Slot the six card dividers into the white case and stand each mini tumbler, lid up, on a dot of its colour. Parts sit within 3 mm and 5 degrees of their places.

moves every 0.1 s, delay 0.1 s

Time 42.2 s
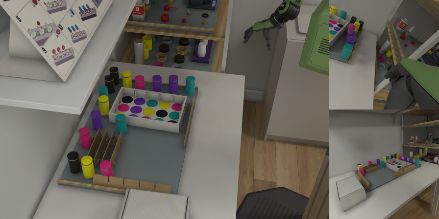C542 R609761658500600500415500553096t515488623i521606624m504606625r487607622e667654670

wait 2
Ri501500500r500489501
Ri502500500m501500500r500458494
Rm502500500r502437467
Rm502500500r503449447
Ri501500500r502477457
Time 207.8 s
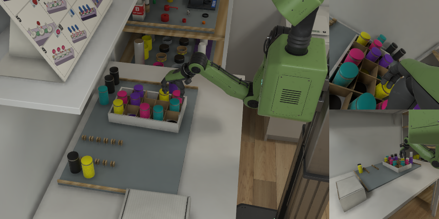C542 R512789609505600507416501555059t515510625i524584626m506584626r490540565e595775589

R497505559500523498500
R499503561501524500500
R502501561502523501500
R505501556502521501500
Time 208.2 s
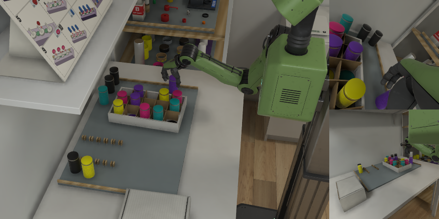C542 R511791634508600505439501580059t515510625i524583626m506584626r490540566e591768603

R506506543502515501500
R505511527501509501500
R504510513
hold
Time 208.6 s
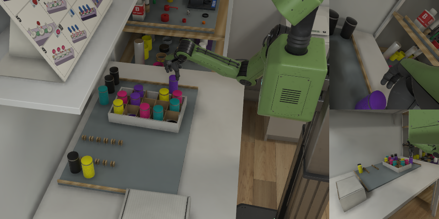C542 R513794647508600505453500588059t515510625i524583626m506584626r490540566e591765608

R501500500
hold
R500501500t500503500i500497500m500495500
R500506500
R500511499500499500500t500503500i500496500m500495500
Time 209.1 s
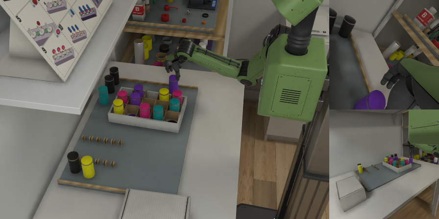C542 R513795647508600505453500588058t515510625i524583626m506583626r490540566e592765608

R500513499t500504500i500495500m500494500
R500511499500499500500i500494500m500494500
R500508500500499500500t500504500i500494500m500494500
R500505500t500504500i500493500m500494500
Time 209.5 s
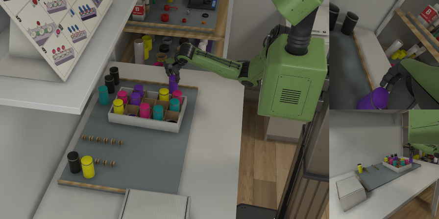C542 R513799647508600504451500587047t515515625i524577626m506575626r490540566e593766607

Rt500504500i500493500m500494500
Rt500505499i500493499m500494499
Rt500504499i499497499m500498499
Rt501510498i499496498m500497498r500500498
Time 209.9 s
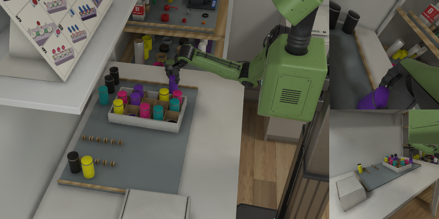C542 R513801647508600504451500587039t515516625i524571626m506569626r490540566e593766607

Rt501515497i499494498m500496498r500500497
Rt501515498
Ri499492499m500494499r500500497
R500497500m500494498r500500497
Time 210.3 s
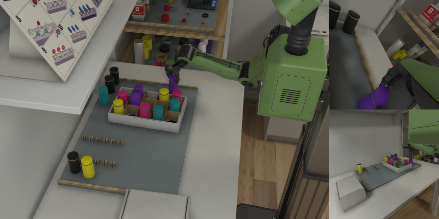C542 R513801647508600504451500587037t515518624i524571625m506570625r490540563e593766607

R501486501501502500500
R504472504501506500500r500501497
R512461512501514499500
R521456520502520499500
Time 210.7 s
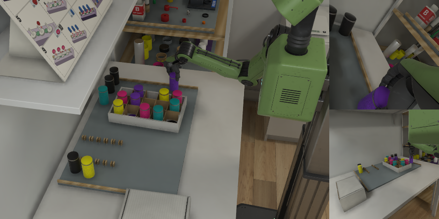C542 R515793648508600505456499590037t515518624i524571626m507569625r490541559e592763610

R529458525503525499500r500501498
R532463525503526499500
R529470521503523500500
R523477516503519500500r500501498
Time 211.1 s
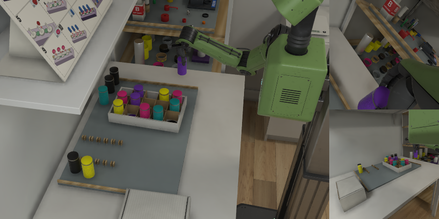C542 R526776658511599505490496599037t515518624i524571626m507569625r490542557e592755620

R514487509502511500500
hold
hold
hold
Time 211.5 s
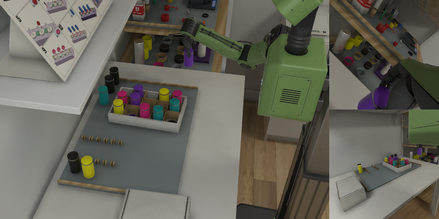C542 R531772661511599506503494600037t515518624i524571626m507569625r490543555e593753622

B500500503
B500500513
B500500527
R499499499 B500500542
B500500555
